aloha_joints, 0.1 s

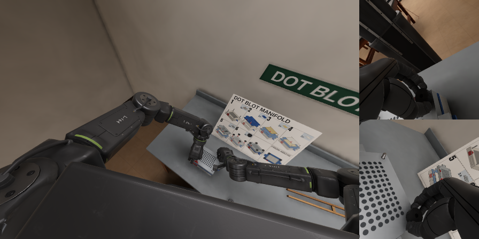R joints 52 50 -113 118 -4 -62 100, 362 -160 77, 0 0 -100, 99 14 0, 17, tips 13 23 104, 20 53 106, 5 53 105, -9 35 47, -18 35 43. L joints 67 2 -117 71 -69 74 57, 331 -10 78, 0 1 -100, 99 -12 0, 18, tips 12 -24 104, 20 -54 105, 5 -55 105, -9 -35 47, -18 -35 43. Torso joints 872. Base. Camera 124 13 749, 54 12 -83, 22 -98 0
[1.172, 0.042, -2.051, 1.238, -1.207, 1.291, 0.987, 0.23, 0.012, -0.024, 0.104, 0.020, -0.054, 0.105, 0.005, -0.055, 0.105, -0.009, -0.035, 0.047, -0.018, -0.035, 0.043, 0.911, 0.881, -1.970, 2.068, -0.078, -1.083, 1.743, 0.22, 0.013, 0.023, 0.104, 0.020, 0.053, 0.106, 0.005, 0.053, 0.105, -0.009, 0.035, 0.047, -0.018, 0.035, 0.043, 0.872, 0.000, 0.000, 0.000]

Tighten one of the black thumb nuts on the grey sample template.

[1.172, 0.052, -2.046, 1.248, -1.206, 1.279, 0.996, 0.05, 0.012, -0.025, 0.104, 0.020, -0.054, 0.104, 0.005, -0.054, 0.105, -0.009, -0.034, 0.047, -0.018, -0.034, 0.044, 0.916, 0.883, -1.974, 2.069, -0.079, -1.069, 1.733, 0.05, 0.013, 0.024, 0.104, 0.020, 0.052, 0.106, 0.005, 0.052, 0.105, -0.008, 0.034, 0.048, -0.018, 0.034, 0.043, 0.872, 0.000, 0.000, 0.000]
